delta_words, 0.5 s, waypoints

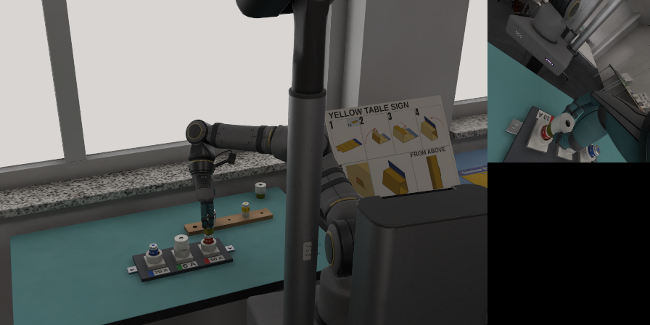R -92 693 1226, 0 100 0, 4 0 -100, 27, tips 13 18 104, 20 58 105, 5 57 106. Base. Camera 792, 0 40 92, 100 1 0

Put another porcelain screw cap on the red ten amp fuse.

R left 2 down 13 near 1 close 15t501514497i499493499m500493497 B500500500
